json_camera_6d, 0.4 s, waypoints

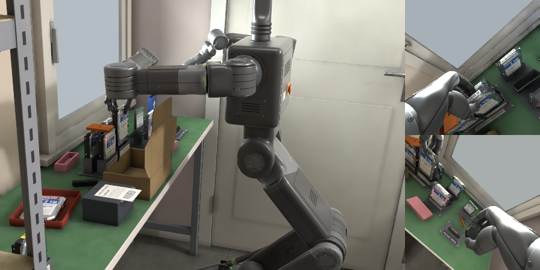R -52 -211 1983, -5 94 33, -100 -7 4, 26, tips 15 28 124, 21 68 125, 4 69 125, -13 64 122, -27 66 110. L -300 -91 1716, -5 94 33, 95 14 -27, 18, tips 16 -29 124, 21 -62 126, 5 -61 126, -13 -60 122, -27 -58 109. Base. Camera 1452, 5 -94 -33
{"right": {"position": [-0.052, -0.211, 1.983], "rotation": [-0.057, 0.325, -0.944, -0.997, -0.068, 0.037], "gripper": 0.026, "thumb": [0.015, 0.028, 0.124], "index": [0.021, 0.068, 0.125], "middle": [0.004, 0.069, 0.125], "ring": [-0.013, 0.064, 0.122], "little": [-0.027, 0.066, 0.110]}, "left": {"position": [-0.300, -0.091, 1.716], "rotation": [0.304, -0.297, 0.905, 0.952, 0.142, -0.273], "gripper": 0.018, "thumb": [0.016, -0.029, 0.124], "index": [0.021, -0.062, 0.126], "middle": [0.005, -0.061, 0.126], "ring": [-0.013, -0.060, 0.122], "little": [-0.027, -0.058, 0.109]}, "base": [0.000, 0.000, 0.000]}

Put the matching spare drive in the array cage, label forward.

{"right": {"position": [-0.051, -0.211, 1.983], "rotation": [-0.057, 0.325, -0.944, -0.997, -0.068, 0.037], "gripper": 0.011, "thumb": [0.017, 0.047, 0.118], "index": [0.021, 0.057, 0.122], "middle": [0.004, 0.064, 0.123], "ring": [-0.013, 0.065, 0.122], "little": [-0.027, 0.067, 0.110]}, "left": {"position": [-0.302, -0.077, 1.721], "rotation": [0.313, -0.292, 0.904, 0.949, 0.146, -0.281], "gripper": 0.003, "thumb": [0.015, -0.059, 0.112], "index": [0.020, -0.044, 0.119], "middle": [0.005, -0.053, 0.122], "ring": [-0.012, -0.055, 0.120], "little": [-0.027, -0.058, 0.109]}, "base": [0.000, 0.000, 0.000]}
